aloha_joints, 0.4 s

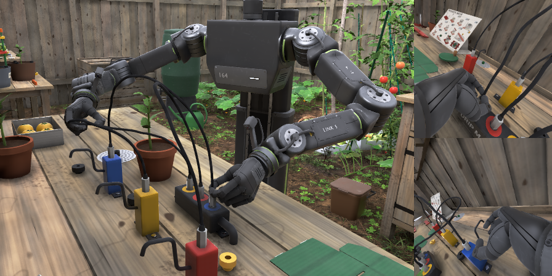R joints 56 44 -57 85 83 -25 56, 656 -119 142, 14 90 -42, 99 -16 0, 14, tips 14 21 91, 14 59 91, 5 37 62, -8 34 55, -18 33 50. L joints 48 50 -60 87 29 -20 111, 671 217 72, 46 -75 -47, -85 -52 -1, 0, tips 16 -30 89, 16 -44 91, 6 -37 60, -8 -34 53, -18 -33 48. Torso joints 678. Base. Camera 1215 546 391, -81 -50 -31, -53 85 2
[0.845, 0.875, -1.055, 1.511, 0.500, -0.355, 1.943, 0.00, 0.016, -0.030, 0.089, 0.016, -0.044, 0.091, 0.006, -0.037, 0.060, -0.008, -0.034, 0.053, -0.018, -0.033, 0.048, 0.969, 0.763, -1.002, 1.487, 1.444, -0.444, 0.973, 0.18, 0.014, 0.021, 0.091, 0.014, 0.059, 0.091, 0.005, 0.037, 0.062, -0.008, 0.034, 0.055, -0.018, 0.033, 0.050, 0.678, 0.000, 0.000, 0.000]

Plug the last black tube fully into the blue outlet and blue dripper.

[0.824, 0.859, -1.053, 1.480, 0.486, -0.334, 1.941, 0.00, 0.018, -0.050, 0.077, 0.021, -0.026, 0.077, 0.006, -0.037, 0.055, -0.008, -0.034, 0.051, -0.017, -0.033, 0.045, 0.972, 0.757, -1.003, 1.477, 1.449, -0.446, 0.966, 0.18, 0.014, 0.021, 0.091, 0.014, 0.058, 0.091, 0.005, 0.036, 0.062, -0.008, 0.034, 0.055, -0.018, 0.033, 0.049, 0.678, 0.000, 0.000, 0.000]
